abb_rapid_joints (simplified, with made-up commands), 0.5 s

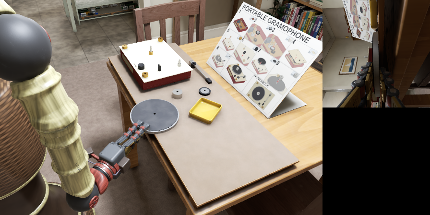R joints 55 52 62 66 -90 -91 90, 493 -181 36, 82 57 2, 2 1 -100, 12. Torso joints 255. Base. Camera 294 -766 658, 32 69 -65, 91 -42 0
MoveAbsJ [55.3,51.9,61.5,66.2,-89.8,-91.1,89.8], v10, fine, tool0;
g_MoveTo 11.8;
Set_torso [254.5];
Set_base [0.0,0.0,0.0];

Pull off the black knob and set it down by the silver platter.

MoveAbsJ [55.4,52.2,61.5,65.9,-89.9,-91.4,89.4], v10, fine, tool0;
g_MoveTo 26.7;
